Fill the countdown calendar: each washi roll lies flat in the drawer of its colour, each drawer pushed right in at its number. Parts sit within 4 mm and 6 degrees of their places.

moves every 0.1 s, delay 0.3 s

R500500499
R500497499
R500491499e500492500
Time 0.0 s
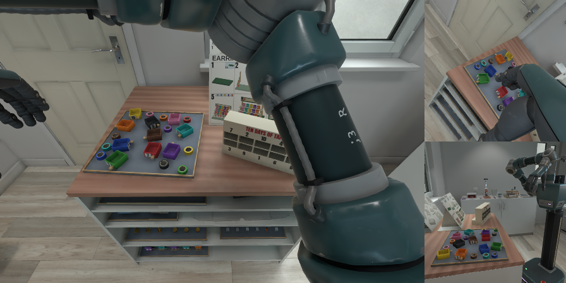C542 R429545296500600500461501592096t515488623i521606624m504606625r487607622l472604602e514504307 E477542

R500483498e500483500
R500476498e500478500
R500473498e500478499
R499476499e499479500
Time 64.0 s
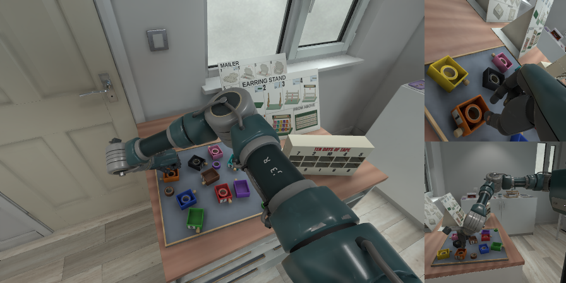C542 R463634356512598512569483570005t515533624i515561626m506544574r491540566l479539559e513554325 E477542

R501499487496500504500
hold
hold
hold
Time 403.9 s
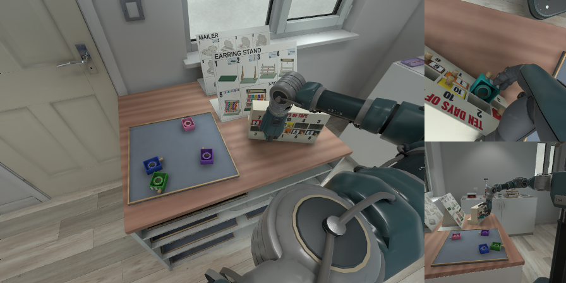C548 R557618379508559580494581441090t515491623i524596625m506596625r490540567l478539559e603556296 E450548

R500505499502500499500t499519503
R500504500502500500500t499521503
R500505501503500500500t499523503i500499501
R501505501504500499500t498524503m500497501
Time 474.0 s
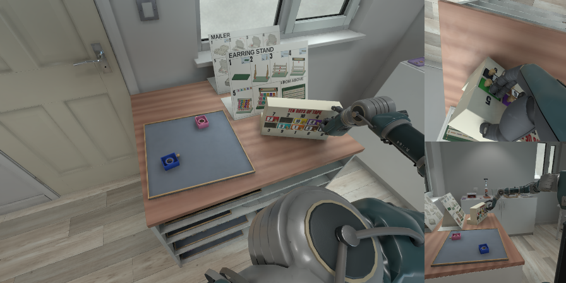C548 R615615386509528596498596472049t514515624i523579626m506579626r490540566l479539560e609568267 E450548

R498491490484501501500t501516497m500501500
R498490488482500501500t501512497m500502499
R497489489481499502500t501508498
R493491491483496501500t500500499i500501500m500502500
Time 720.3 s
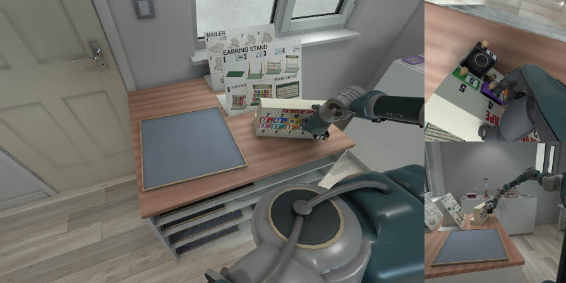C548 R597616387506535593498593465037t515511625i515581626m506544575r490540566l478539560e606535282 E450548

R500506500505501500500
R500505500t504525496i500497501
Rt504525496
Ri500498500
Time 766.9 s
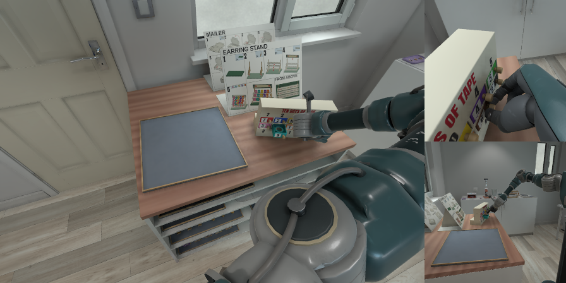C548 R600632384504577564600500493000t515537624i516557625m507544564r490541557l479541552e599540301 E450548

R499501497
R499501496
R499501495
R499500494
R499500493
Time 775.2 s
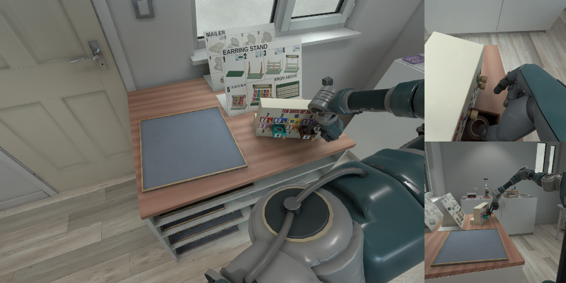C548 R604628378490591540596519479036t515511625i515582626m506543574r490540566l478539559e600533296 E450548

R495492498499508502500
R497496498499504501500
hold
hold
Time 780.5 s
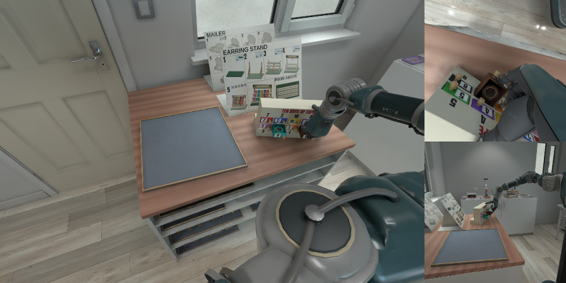C548 R597619382505556583497583445070t515489623i515604624m506543574r490540566l478539559e607543282 E450548

R499505502503500499500
R499505502503500499500i501492502
R499505501503500500500t501528504
R499505501503500500500
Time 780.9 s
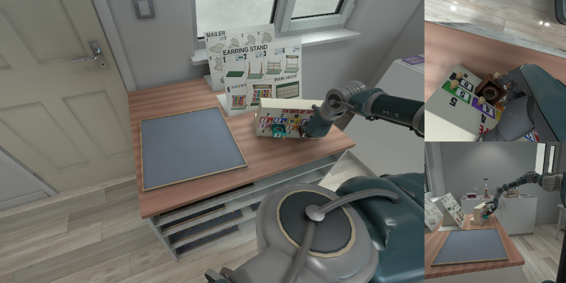C548 R596620383505552585497586448068t515490624i514602625m506543574r490540566l478539559e608543282 E450548

R500505501503500499500i501493502
R500505502503500499500t500526503
hold
Rt500525503
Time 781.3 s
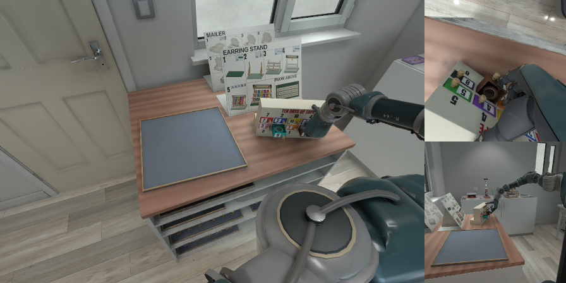C548 R596620383505547588497588453066t516492624i515601625m506543574r490540566l478539559e608543281 E450548

Ri501493502
hold
Ri502493502
R499504500499501500500t500524503
R499503499495501500500i501494502
R499498499492500500500
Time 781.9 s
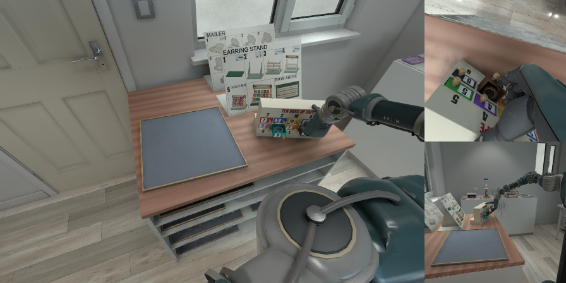C548 R596620384505545589497589455065t515492624i515601625m506543574r490540566l478539559e608544280 E450548

R500492500491500500500
R499488500491500500500t501522503i500499500
R499488500492500500500t501518502i500501500
R498492499493500500500t501498500i499502499
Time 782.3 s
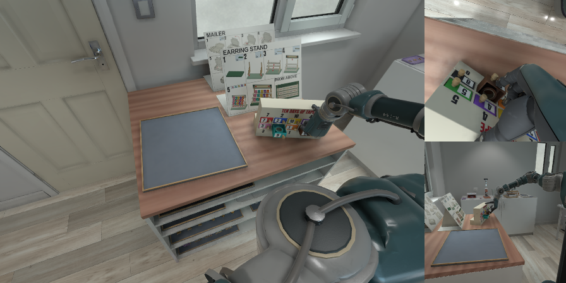C548 R596619383506549587497587451062t515494625i516597626m506543574r490540566l478539559e608543281 E450548

R498496498t500490498i499504498
R499498498t500488497i499503498
Rt500491498i500504498
R499500499i500504498
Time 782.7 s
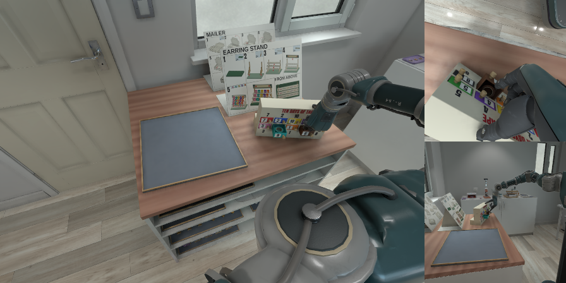C548 R596615383506558581496581442049t515505627i516594627m506543574r490540566l478539559e606541283 E450548

Ri500504498
Rt500509502i500501500
R499500499499500500500t500501500i500508498
Rt500502500i500505498
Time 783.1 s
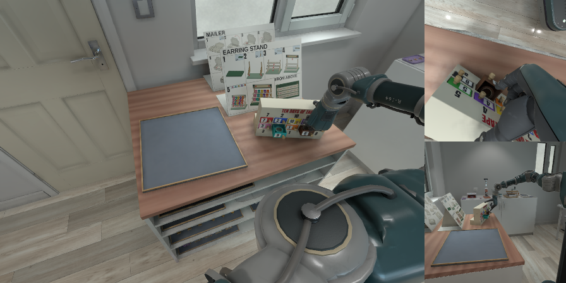C548 R596614382506559580496581441061t515492624i515593627m506543574r490540566l478539559e606540283 E450548

hold
Ri500501499
hold
Ri500504498
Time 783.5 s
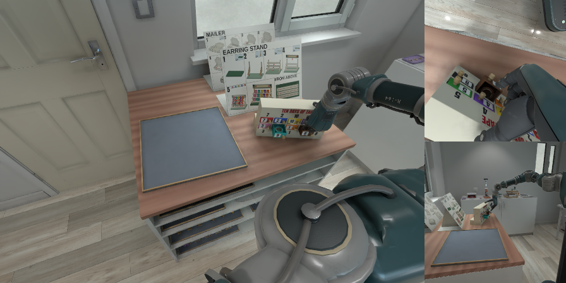C548 R596615382506560580496580440059t515496625i515596627m506543574r490540566l478539559e606540283 E450548

Rt500503500
Rt500518502i500489502m500500498r500500498l501500499
R498500500t500500499i500505498m500500501r500500501l501500501
Rt500495499i500507498r500500501
Ri500511497r500500501l500500501
hold
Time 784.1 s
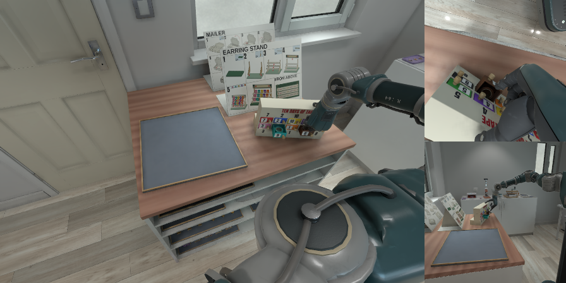C548 R596615382506560580496580440050t515502626i515590628m506543573r490540565l478539559e606540283 E450548

hold
R498503499501500500500
R498507499502500500500t500510501i500499500m500500499r500500499l500500499
R499510499503500499500t501520501i500488501m500500497r500500497l500500497e501507500
R500512499504500499500t500498500i499505498m500501500r500499500l501500500
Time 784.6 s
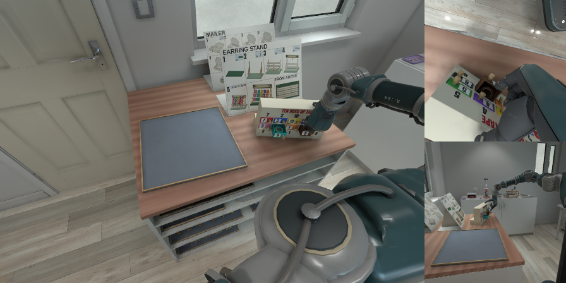C548 R596615382506560580496580440056t515497625i515593627m506543575r490540566l479539560e606540283 E450548

R499515498504500500500i499511497m500500501r500500501l500500501
R499517499503500500500
R499514500503499500500t501504501
R499511501502500500500t501514503i500504499m500500499
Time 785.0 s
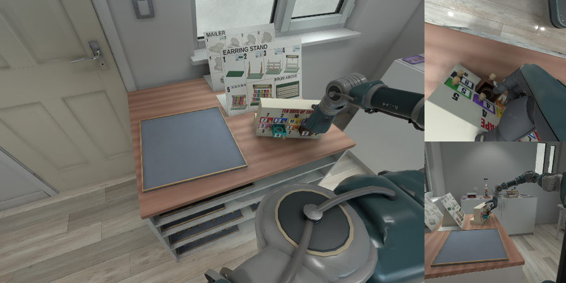C548 R596618383506556583497583444052t515496624i515583629m506543573r490540565l479539558e607542283 E450548

R499507501502500499500t501518505i500501500m500500497r500500497l501500498
R499504502502500499500t501519505m500500497
R499502503502500500500m500500497r500500497l501500497
R499501503502500500500t501517504i501501500m500500497r500500497
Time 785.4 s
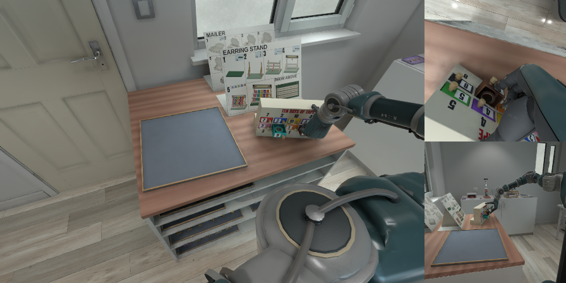C548 R596622383506550586497587450070t514483621i515593627m506543574r490540566l478539559e607543282 E450548

R499502503502500500500t501515504i501501500m500500497l500500498
R499502503502500499500t501513503i501501500r500501498l500501498
Rt501512503l500501499
Rt501511503i501500500m500500501r500501501l500500501
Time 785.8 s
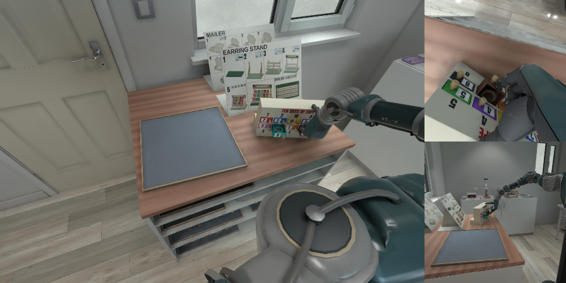C548 R596621383506546589497589454070t514486622i515597626m506543570r490540562l479539556e608543281 E450548

R499502502500500500500i500499500m500500502
Rt500510503i500499500
Ri500501500m500500502r500500501l500500501
Rr500499501
R499503502501500500500r500499501
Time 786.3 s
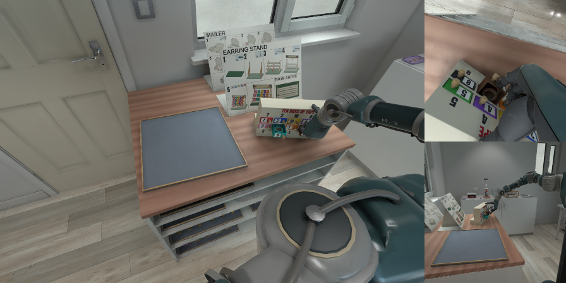C548 R596621384506544590498590456070t515486622i515599626m506543570r490541562l479540556e608543280 E450548

R499503502502500500500t501510502l501500501
R499504503503500500500r500500501
R498505503504500499500m500500501
R498505503505500499500
R499505504505500500500
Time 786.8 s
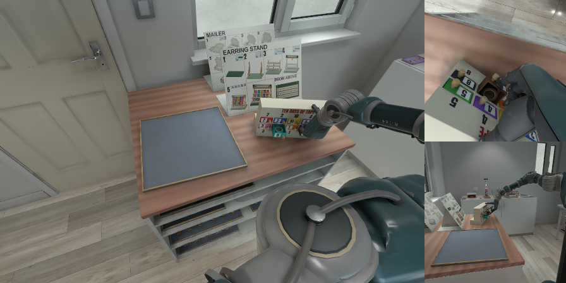C548 R596621384506543590497590457071t514486622i515601625m506543571r491540563l479540557e608543280 E450548

R499505505505500500500
R499505506506500500500
R499505507506500500500
Rt500508502
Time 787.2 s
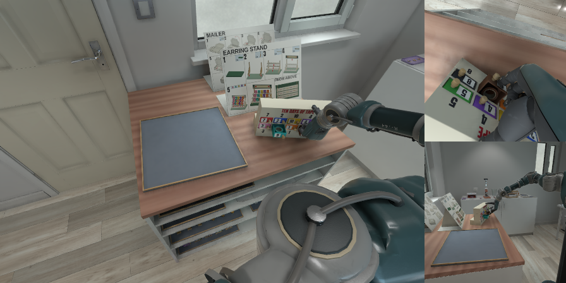C548 R596621384506539592498592462070t515487622i514602625m506543572r491540564l479540558e608544280 E450548

hold
hold
hold
hold
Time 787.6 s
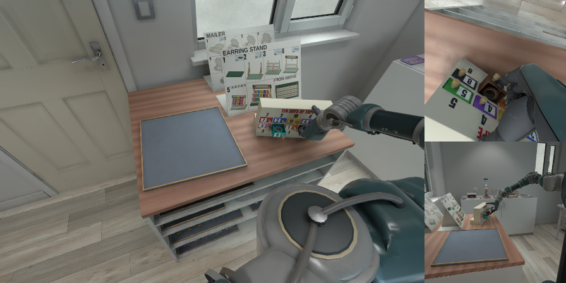C547 R596621385506536593498593464070t515488623i514602625m506543572r491540564l479540558e609545280 E450548

hold
R499503503
R499502502501500500500
R499502500
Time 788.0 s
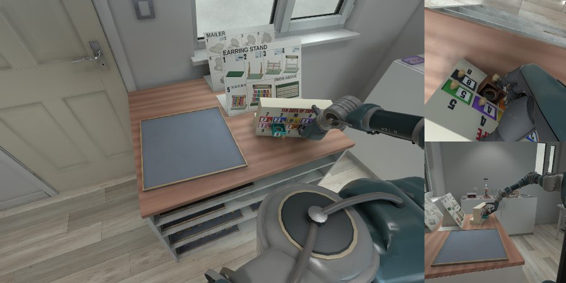C548 R596622385506535593498594465070t515486622i514600625m506543572r491540564l479540558e608545279 E450548

R498501499500500500500
R498501498499500500500
R498501497498500500500
R499500496498500499500
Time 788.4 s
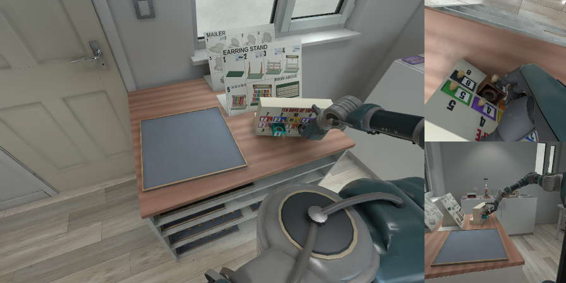C548 R596622384506535593498594465070t515486622i515600626m506543572r491540564l479540558e608545278 E450548

R499500496498500499500
hold
hold
hold
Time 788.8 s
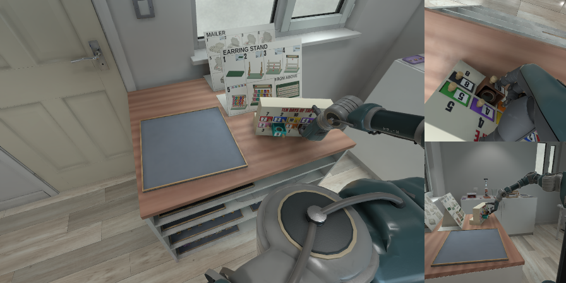C548 R596622383506537593498593463070t515487622i515600626m506543572r491540564l479540558e608544277 E450548

hold
R498500500
hold
hold
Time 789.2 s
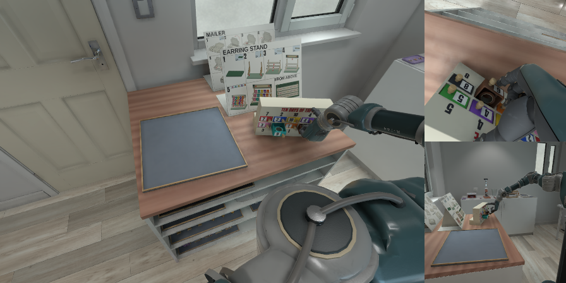C548 R596622382506538592498593463063t514494624i515600626m506543572r491540564l479540558e608544277 E450548

hold
hold
hold
hold
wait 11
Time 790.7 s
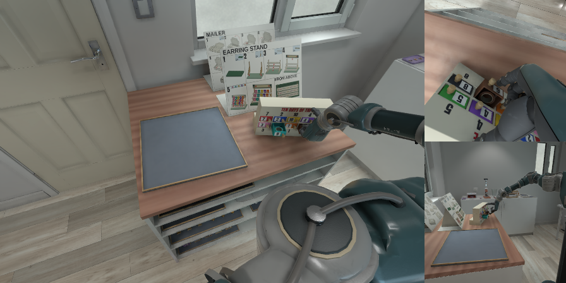C548 R596622382506538592498593462063t515494624i515600626m506543572r491540564l479540558e608544277 E450548

hold
hold
hold
hold
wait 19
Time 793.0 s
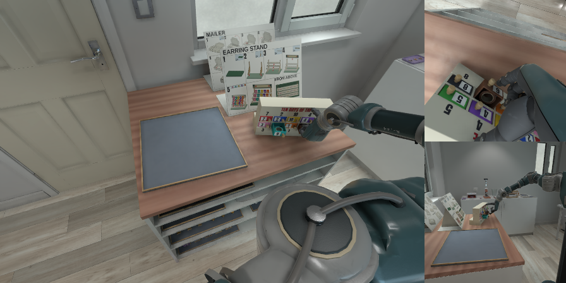C548 R596622382506538592498593462062t515495624i515600626m506543572r491540564l479540558e608543277 E450548

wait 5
Rt500501500
hold
Rt500501500
Rt500501500
hold
Rt500503501i500498501
R498498497t500510501i500490502m500500499r499500499
R498497495t500513501i500487502m500500497r499501498l500500498
R499495490t500512501i500488502m500500497r500500497e502502491
R499493487t500493499i500507498m500500503r500500503l500499503e502498488
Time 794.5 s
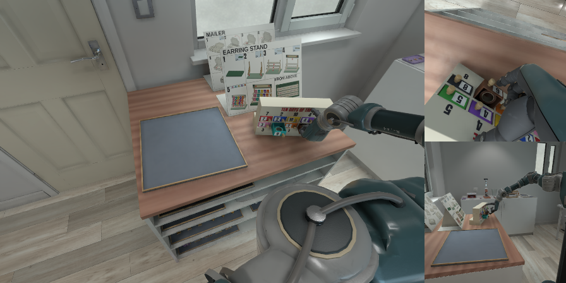C548 R596622382506538592498593462058t515498625i515598626m506543572r491540564l479540558e608543277 E450548

R498493486499498500500t500488499m500500505r500500502l500500502e501495490
R498494488497496498500t500495499r500500504l500500503e500494494
R499497492494493496500t500507499i500497499
R501500497491489495500i500489500
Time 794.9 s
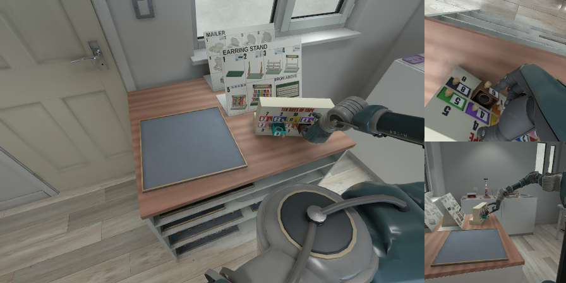C548 R596620378506538592498593462048t515504626i515592627m506543572r490540564l479539558e609543273 E450548

R501502500490487494500t500509500i500489500
R501502501490486493500t500511500i500489500
R501502500490486491500t500510500i500489500
R501502501490486491500t500509500i500489500
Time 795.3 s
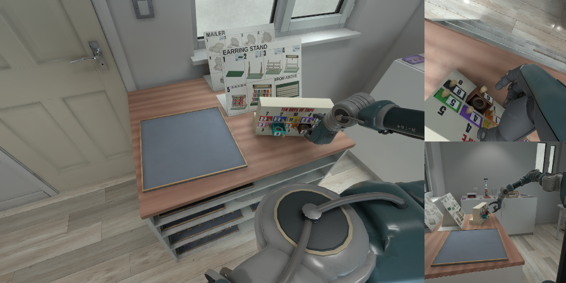C548 R596619375497547588509588454043t515508624i515589626m506543574r490540566l479539560e608539272 E450548

R501502501491487490500t500508500i500488500
R500502501492487489500t500509500i500494500
R500502500492487489500t500503500i500494500
R500503500492487489500t500504500i500496500
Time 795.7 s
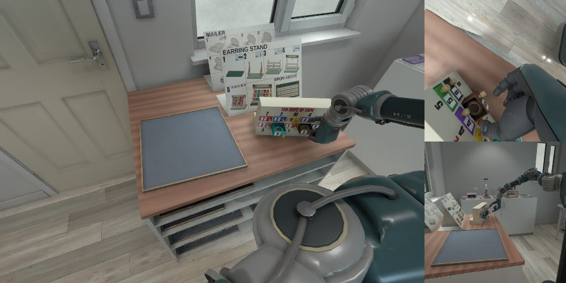C548 R597621375486560579529579445025t515519625i515575626m506543574r490540566l479539560e607536278 E450548

R500503501493487488500t501506498i501491498m500500499r500500499l500500499e495498515
R500503501494487487500t500502500i500498500m500501500r500500499l501500500
R500503500495487487500m500501500r500499500
R499503500495487487500m500500501r500500501
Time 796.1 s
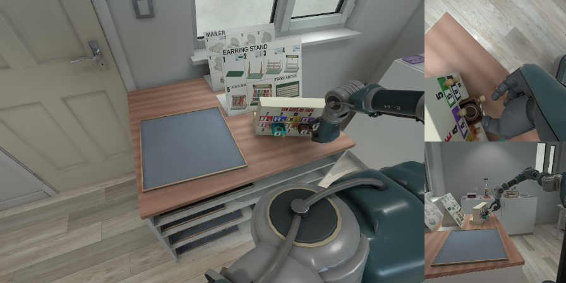C548 R597623375483571568551566445015t515526625i515567626m506543574r490540566l479539560e605533284 E450548

R499503500496488486500
R500503500497488486500
R500503499499488486500e496500510
R500504499500488486500
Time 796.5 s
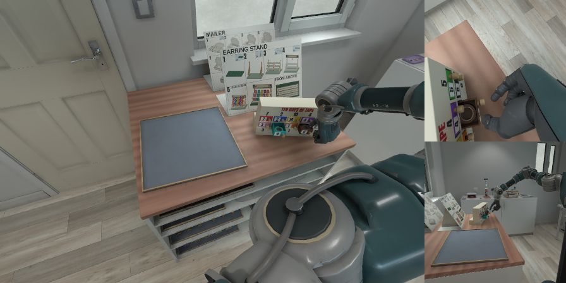C548 R598625375484579559572550452013t515527625i515566626m506544575r490540566l479539560e602531289 E450548

R499504499500488485500
R499505499501488485500
R500505499503489485500
R500505498504489486500
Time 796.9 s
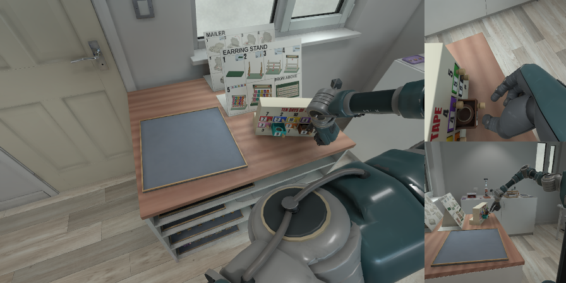C548 R598627375491583556588533466013t515527625i515566626m506544575r490540566l479539560e600530293 E450548

R500505498505488486500
R500505498506489486500
R499504498505491489500
R499503499504493492500
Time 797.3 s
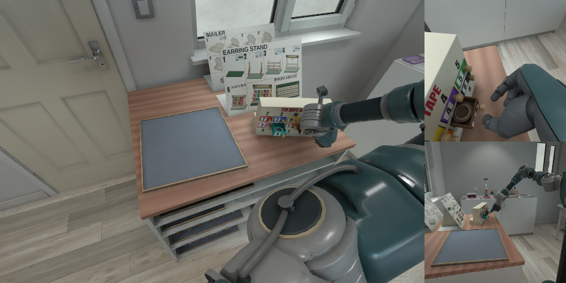C548 R599629374499582558598514483013t515527625i515566626m506544575r490540566l479539560e599530296 E450548

R499501499503496496500
hold
hold
hold
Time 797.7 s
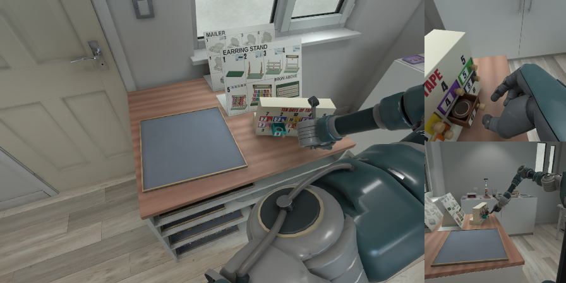C548 R599631374502577563600500496013t515527625i515566626m506544575r490540566l479539560e598531299 E450548

hold
R500499500
R501499500
hold
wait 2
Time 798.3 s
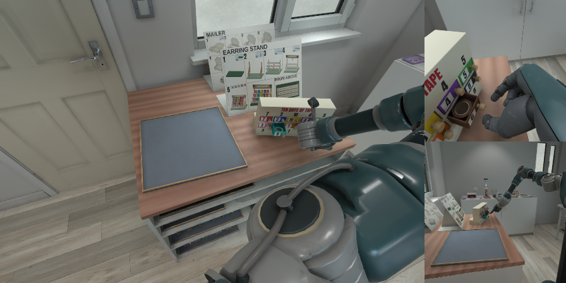C548 R599631374502577564600500496013t515527625i515566626m506544575r490540566l479539560e598531299 E450548

R499500500
R499501501
R499502504
R499503506
R499504507
R499504507t500505500i500496500
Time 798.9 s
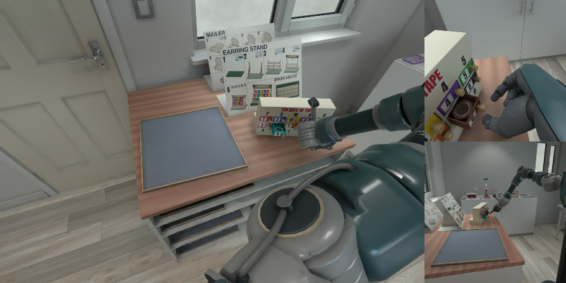C548 R600631375502577564600500496013t515527625i515566626m506544575r490540566l479539560e598531299 E450548

R500502505t500507500i500494500
R499501503i500493500
Rt500506500i501493500
Rt500506500i501493500
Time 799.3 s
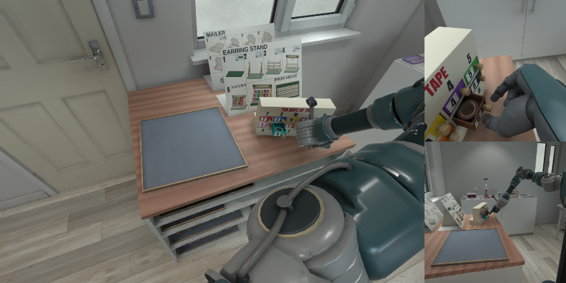C548 R600633378502577564600500496010t515529625i515564626m506544575r490540566l479539560e597533302 E450548

Rt499506499i500497499
Rt501510496i502488495m500500498r500500499l500500499
Rt502520491i504478490m500500497r500500497l500500497
Rt503528487i506471486m500500497
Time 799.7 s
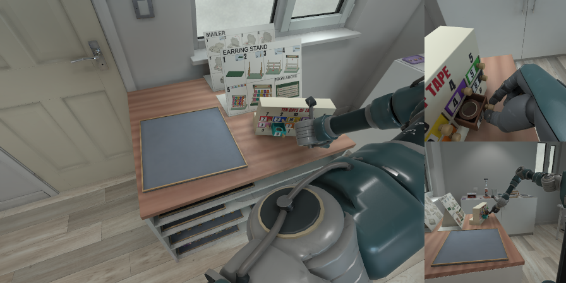C548 R600633379502577564600500496001t515535625i516558627m506544575r490540566l479539560e597534302 E450548

Rm500500497r500500497l501500497
Rm500500497r500500497
Rm500500497r500500497l500500498
Rm500500497r500500497l500500498
